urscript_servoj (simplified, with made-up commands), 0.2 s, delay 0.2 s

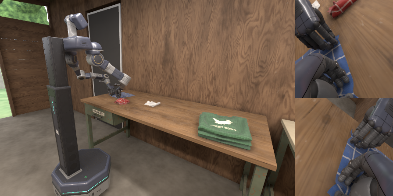R joints 9 56 -80 52 86 -50 -52, 525 66 814, 0 1 -100, 13 99 1, 17, tips 15 33 123, 21 64 125, 4 66 125, -12 60 122, -28 62 109. L joints 40 55 -69 46 89 -79 -94, 536 230 814, 0 -1 -100, 0 100 -1, 20, tips 16 -32 123, 21 -67 125, 4 -66 125, -12 -62 121, -28 -64 110. Torso joints 625. Base. Camera -526 -1191 1243, 76 59 -26, 62 -78 2
right: servoj([0.1562, 0.9839, -1.3877, 0.9154, 1.5073, -0.8752, -0.9081])
right: rq_move(209)
right: set_thumb([0.015, 0.033, 0.123])
right: set_index([0.021, 0.064, 0.125])
right: set_middle([0.004, 0.066, 0.125])
right: set_ring([-0.012, 0.060, 0.122])
right: set_little([-0.028, 0.062, 0.109])
left: servoj([0.6960, 0.9542, -1.2058, 0.8106, 1.5531, -1.3767, -1.6367])
left: rq_move(203)
left: set_thumb([0.016, -0.032, 0.123])
left: set_index([0.021, -0.067, 0.125])
left: set_middle([0.004, -0.066, 0.125])
left: set_ring([-0.012, -0.062, 0.121])
left: set_little([-0.028, -0.064, 0.110])
set_torso([0.625])
set_base([0.000, 0.000, 0.0000])

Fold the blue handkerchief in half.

right: servoj([0.1520, 0.9835, -1.3889, 0.9093, 1.5050, -0.8767, -0.9069])
right: rq_move(229)
right: set_thumb([0.015, 0.037, 0.122])
right: set_index([0.021, 0.060, 0.124])
right: set_middle([0.004, 0.062, 0.124])
right: set_little([-0.028, 0.061, 0.109])
left: servoj([0.6928, 0.9546, -1.2075, 0.8025, 1.5489, -1.3745, -1.6391])
left: rq_move(219)
left: set_thumb([0.016, -0.035, 0.122])
left: set_index([0.021, -0.062, 0.125])
left: set_middle([0.004, -0.065, 0.125])
left: set_ring([-0.012, -0.061, 0.121])
left: set_little([-0.027, -0.064, 0.110])
set_base([0.000, 0.000, -0.0001])
